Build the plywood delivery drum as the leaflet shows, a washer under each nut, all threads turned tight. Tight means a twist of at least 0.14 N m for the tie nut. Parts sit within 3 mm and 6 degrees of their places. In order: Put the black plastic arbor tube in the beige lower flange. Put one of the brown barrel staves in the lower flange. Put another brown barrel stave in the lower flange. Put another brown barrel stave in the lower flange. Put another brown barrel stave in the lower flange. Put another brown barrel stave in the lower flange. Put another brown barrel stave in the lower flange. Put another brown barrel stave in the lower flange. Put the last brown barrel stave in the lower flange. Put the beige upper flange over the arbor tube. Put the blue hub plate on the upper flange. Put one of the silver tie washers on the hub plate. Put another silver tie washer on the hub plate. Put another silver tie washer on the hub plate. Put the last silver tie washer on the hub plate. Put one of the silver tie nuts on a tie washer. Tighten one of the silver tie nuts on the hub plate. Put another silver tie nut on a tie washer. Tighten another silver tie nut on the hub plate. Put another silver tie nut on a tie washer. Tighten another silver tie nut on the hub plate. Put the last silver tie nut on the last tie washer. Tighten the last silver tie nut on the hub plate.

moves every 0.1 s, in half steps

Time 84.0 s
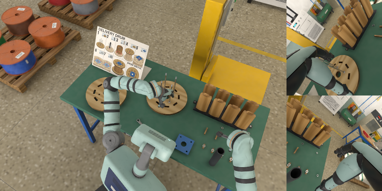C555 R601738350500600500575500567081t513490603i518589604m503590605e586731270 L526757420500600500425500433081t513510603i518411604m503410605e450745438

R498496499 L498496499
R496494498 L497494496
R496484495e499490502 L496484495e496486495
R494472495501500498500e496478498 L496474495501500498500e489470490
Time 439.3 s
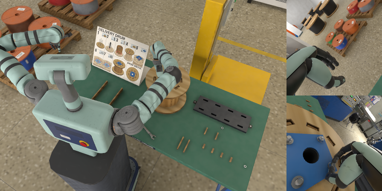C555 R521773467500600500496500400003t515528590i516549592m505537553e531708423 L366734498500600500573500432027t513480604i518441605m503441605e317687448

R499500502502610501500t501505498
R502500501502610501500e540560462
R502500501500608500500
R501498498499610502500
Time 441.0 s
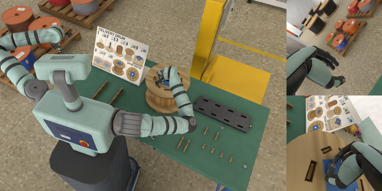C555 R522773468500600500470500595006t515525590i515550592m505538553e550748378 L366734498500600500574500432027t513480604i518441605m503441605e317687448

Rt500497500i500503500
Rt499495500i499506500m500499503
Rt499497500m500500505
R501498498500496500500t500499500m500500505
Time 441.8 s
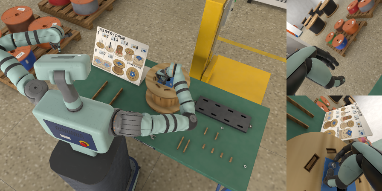C555 R522773468501600500433501574012t514522591i514556591m505536562e551745381 L366734498500600500574500432027t513480604i518441605m503441605e317687448

R498498499500390500500m500500501e493462566
R498496499500388500500
R496496498499388502500
R495494497500388500500
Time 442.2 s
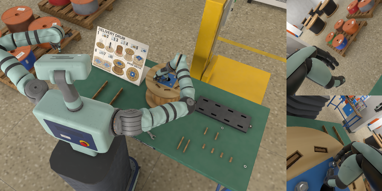C555 R522774468500600501400500497012t514522591i514556591m505537562e548735397 L367734498500600500574500432027t513480604i518441605m503441605e317687448

R496494495499388497500
R496494495499388497500
R497494496499388497500
R499496497499388497500
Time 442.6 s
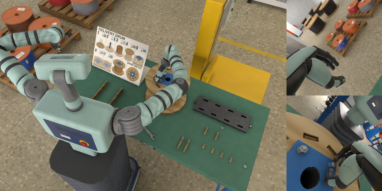C555 R521773468499600501437501422012t514522591i514556591m505537562e540720414 L366734498500600500574500432027t513480604i518441605m503441605e317687448

R500496496499388497500
R501496494497388496500
R501496494500388496500
R501496494499388497500
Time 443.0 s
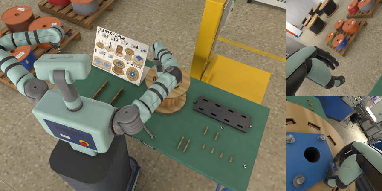C555 R521773467499600501517501401012t514522591i514556591m505537562e531708423 L366735498500600500574500432027t513480604i518441605m503441605e317687448

R503498495499388497500e492464503
R502498496499388497500
R502496496501388498500
R504496497500390500500
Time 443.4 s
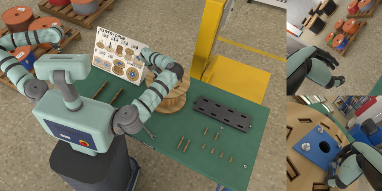C555 R521773467500600500586500450012t514522591i514556591m505537562e532699421 L366734498500600500574500432027t513480604i518441605m503441605e317687448

R504496497500390500500e533476463
R504498497500390500500
R503498499500390500500
R503498499500392500500
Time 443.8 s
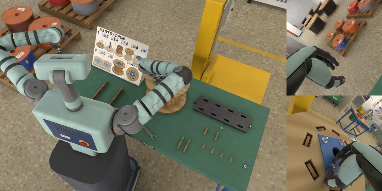C555 R522773467501600500594499533012t514522591i514556591m505537562e540694411 L366734498500600500574500432027t513480604i518441605m503441605e317687448

R501496498502392501500t501505498i501495498m500500499
R502498496502404501500t500503499i500497500m500500501
R504498497502448501500t500504500i500496501m500500501
Ri500496501
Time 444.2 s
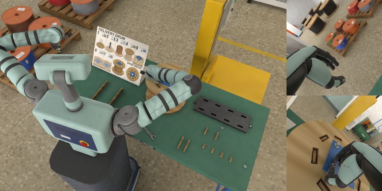C555 R522773467501600501563499578006t514526590i515552592m506537563e548694398 L367734498500600500574500432027t513480604i518441605m503441605e317687448

R500498500499502502500t500502500
R500498500499518502500t500501500
R501498498500558500500t501505497i501494496m500500499
R499498497500596500500t502514492i503487491m500500497
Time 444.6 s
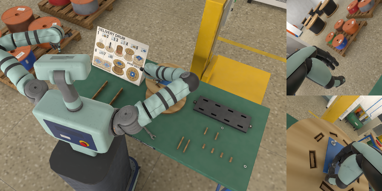C555 R522773467500600500583500555004t514527590i515549591m506537562e546694402 L366734498500600500574500432027t513480604i518441605m503441605e317687448

R499496497500612500500t503520488i504482487
R496494498501616498500t503518490i504483489m500500497
R497494501501616498500t503518490m500500497
R498494499500616500500t503516492i503485491
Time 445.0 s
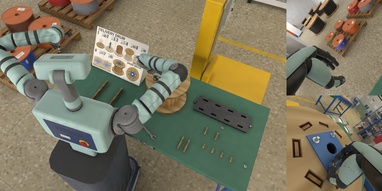C555 R522774467500600500596500472001t513529589i516547591m506537558e536696416 L366734498500600500573500432027t513480604i518441605m503441605e317687448

R498494499500616500500t504514493i503487492m500500497
R498494499501616498500t503511494i502489493e476542530
R498494499501616498500t503509496i502491495m500500497
R498496499502616501500t503506497i501493496
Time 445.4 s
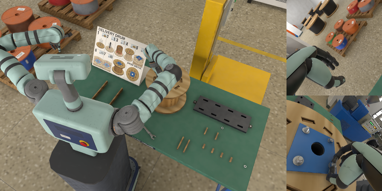C555 R521773467501600500549500413001t513528590i517548591m506537556e531704423 L366734498500600500573500432027t513480604i518441605m503441605e317687448

R499496502502618501500t503504498i499495497m500500498
R499496502500616500500t502503499i499496498m500501498
R500496500500616500500t502502499
R500496500502616501500t501503498
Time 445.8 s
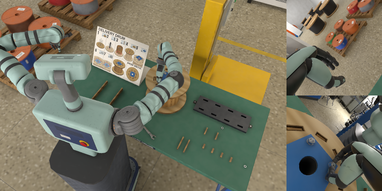C555 R521773468501600500453501412003t515528590i515549592m506538553e534714420 L366734498500600500573500432027t513480604i518441605m503441605e317687448

R502498501501616503500t501504498i501494497
R503498499501616503500e550572433
R503498499501616503500t500505498i501493496
R504496497501618503500t501507497i502492496
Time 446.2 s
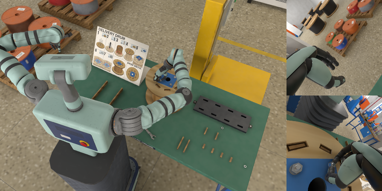C555 R521773468501600500402501479003t515528590i515549591m506538553e545729406 L366734498500600500574500432027t513480604i518441605m503441605e317687448

R504496497502618501500
R504496497501618503500t501508496i502491495e522566413
R504496497501618503500t501508497i501491496
R502496496502616501500i500492496
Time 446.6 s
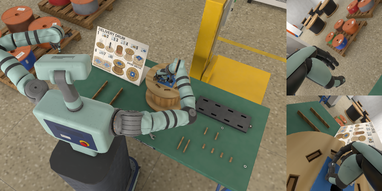C555 R522773468502600499423502563003t514528590i517548592m506538553e550742387 L366734498500600500574500432027t513480604i518441605m503441605e317687448

R502496496504616502500t501507497e501542442
R502496496504602502500t501505498i500495497
R501494498504556502500t500501499i501499499
Rt501499500i501500500
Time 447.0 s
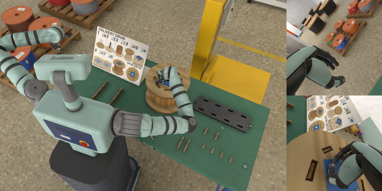C555 R522773468500600500470500595004t514527590i516548592m506538553e550748379 L366734498500600500574500432027t513480604i518441605m503441605e317687448

Rt501499500i501502500
R499496497t501498500i501503500
Rt500497500i500503499
Rt500494501i500506499m500499502
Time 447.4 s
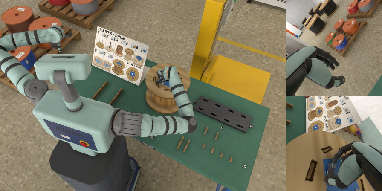C555 R522773468500600500470500595008t514524591i517552592m506538553e550748378 L366734498500600500573500432027t513480604i518441605m503441605e317687448

Rt500497500i499505500m500499506
Rt500499500i498504500m500498506
R499496497500486500500m500499506
R498496499500468500500t500501500m500500504
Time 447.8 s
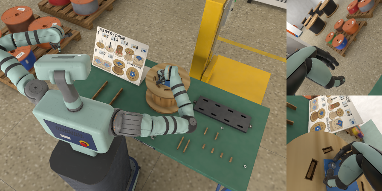C555 R522773468501600500462500593012t514522591i515556592m506536560e550748378 L366734498500600500574500432027t513480604i518441605m503441605e317687448

R498498499498434499500
R498498499498402499500m500501502
R498496499499388502500
R498496499499386502500
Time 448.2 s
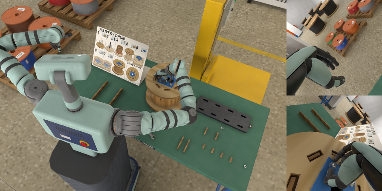C555 R522773468501600500410501543012t514522591i515556592m506537562e551741387 L367734498500600500574500432027t513480604i518441605m503441605e317687448

R496496498500386500500
R496494498500384500500
R496494495500384500500
R496494495499384497500
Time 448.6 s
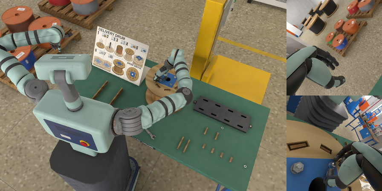C555 R521774468499600501410500457012t514522591i515556592m506537562e545728406 L366734498500600500574500432027t513480604i518441605m503441605e317687448

R497494496499384497500
R499494497499386497500
R500496496499386497500
R499496493499384497500
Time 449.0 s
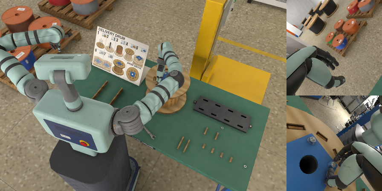C555 R521773468499600501464501407012t514522591i515556592m506537562e534714420 L366734498500600500574500432027t513480604i518441605m503441605e317687448

R501496494500382496500
R503496495500384496500e480456512
R503496495499384497500
R503498495499384497500
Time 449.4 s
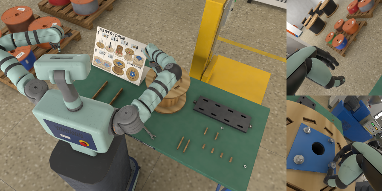C555 R521773467500600500560501420012t514522591i515556592m506537562e531703423 L366734498500600500574500432027t513480604i518441605m503441605e317687448

R502498496499386497500e515468480
R502498496500386500500
R504498497500386500500
R504498497500386500500
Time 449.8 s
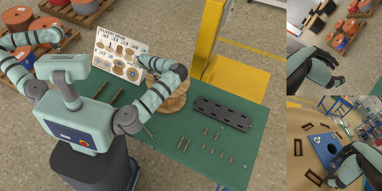C555 R522773467500600500600500497012t514522591i515556592m506537562e536696416 L366734498500600500574500432027t513480604i518441605m503441605e317687448

R503496499500388500500
R501496498500388500500t500502500i500498500
R501498498502386501500t500504499i500496499
R503498499501392503500t500501500i500499500
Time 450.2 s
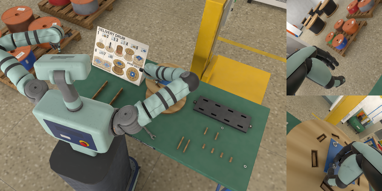C555 R521773467501600500566500575008t514525590i515554591m506537562e546693401 L366734498501600500574500432027t513480604i518441605m503441605e317687448

R504498497501432503500t500504500i500495500
hold
Ri500495500
R500496500500508500500t500502500i500499500
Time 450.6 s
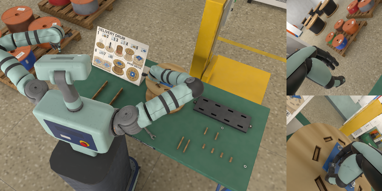C555 R522773467500600500551500586004t514527591i515550592m506537562e550694394 L367734498500600500574500432027t513480604i518441605m503441605e317687448

R501496498500542500500t500500499i500497499
R499498497500580500500t501509494i502490494m500500498
R499498497500598500500t503517489i504483489m500500497
R497498496500602500500t503519488i504482487
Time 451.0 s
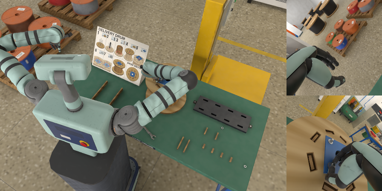C555 R522773467499600500590501543003t515528590i515549591m506537560e544694404 L366734498500600500573500432027t513480604i518441605m503441605e317687448

R496496498501604498500t502519489i504482488m500500497
R496496500501606498500t502517490i504483489
R497498501500606500500t501516491i503484490m500500497
R497498501500606500500t502513493i503486492
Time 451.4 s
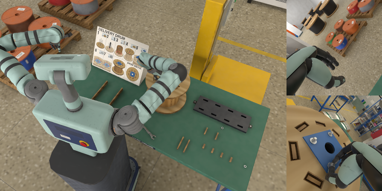C555 R522773467500600500594500465003t515528590i515549592m506537557e535696417 L366734498500600500573500432027t513480604i518441605m503441605e317687448

R497498501501604498500t501510494i502489493m500500497e471534535 Le502498501
R497498501501604498500t501508496i502491494
R498498499500604500500t501506497i502492495m500500498
R500498500500604500500t501505498i502493496m500500498
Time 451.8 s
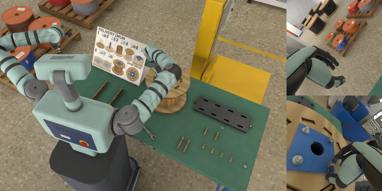C555 R521773467500600500541500409003t515528590i516550592m506537554e530703423 L366734498500600500573500432027t513480604i518441605m503441605e317687448

R500498500502604501500m500501498
R500498500502604501500i501492496
R500500500500606500500e521552486
R500500500500604500500
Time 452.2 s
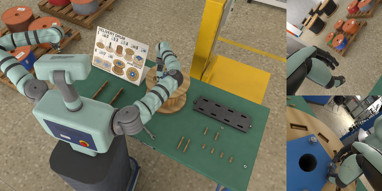C555 R521773467501600500473501404003t515529590i516550592m506538553e533712421 L366734498501600500574500432027t513480604i518441605m503441605e317687448

R501500498499604502500
R501500498499600502500i501492495
R503500499500566500500
R502498496502526501500i501492495
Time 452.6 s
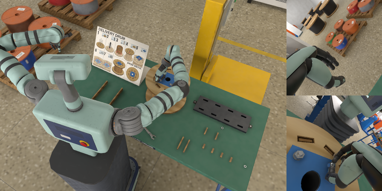C555 R521773468501600500419501441003t515528590i516549592m506538553e541722413 L366734498500600500574500432027t513480604i518441605m503441605e317687448

Rt501506498i501491495
Rt501507497i501491494
R501500498499500502500t501505498i501493496
R500500496499494502500t500502499i500497498
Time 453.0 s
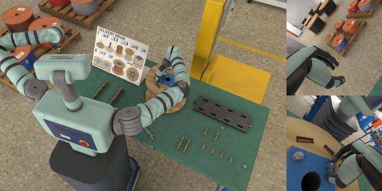C555 R521773468500600500418500443003t515528590i517549592m506538553e541723412 L366734498500600500574500432027t513480604i518441605m503441605e317687448

R500500496500488500500t500499500i500501500
R500502496500484500500t500499500
R500500496500482500500t500498500i500503500
R499500497500488500500t500497500
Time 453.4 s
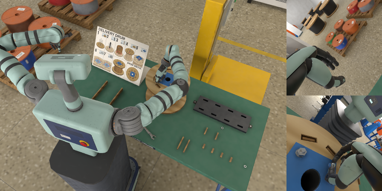C555 R521773468500600500426500433006t515526590i517551592m506538553e540721414 L366734498500600500573500432027t513480604i518441605m503441605e317687448

hold
R499496497500498500500
R500496496t500501501i499502500m500499504
Rm500500505
